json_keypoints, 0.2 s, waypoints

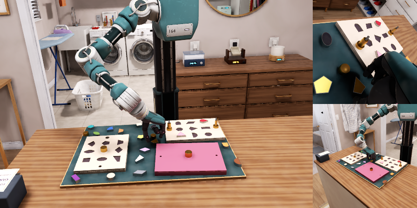R 437 -220 923, 0 0 -100, -23 97 0, 28, tips 15 17 125, 15 76 126, 6 43 74, -10 40 66, -22 39 59. Base. Camera 1406 -462 1495, -89 24 -39, 27 96 -4
{"arm": {"points": [437.6, -220.1, 1043.4, 442.9, -243.5, 923.4, 431.9, -196.7, 923.4], "thumb": [14.8, 16.7, 124.6], "index": [15.0, 76.1, 125.7], "middle": [6.5, 43.3, 74.4], "ring": [-9.8, 40.4, 66.1], "little": [-21.8, 39.2, 59.1]}, "base": [0.0, 0.0, 0.000]}

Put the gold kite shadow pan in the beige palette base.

{"arm": {"points": [438.0, -220.4, 1032.8, 442.0, -241.3, 912.9, 432.3, -200.2, 912.8], "thumb": [14.8, 20.7, 124.6], "index": [15.0, 70.1, 125.7], "middle": [5.7, 43.8, 73.7], "ring": [-9.8, 40.3, 65.3], "little": [-21.1, 39.0, 58.6]}, "base": [-0.1, -0.1, 0.000]}
